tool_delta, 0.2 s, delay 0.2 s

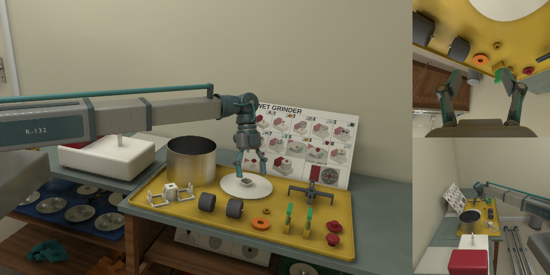R 173 515 991, 14 92 -38, 94 0 35, 74. Base. Camera 654, 2 37 93, 100 -5 0

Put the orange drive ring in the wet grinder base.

R447496583473488447500
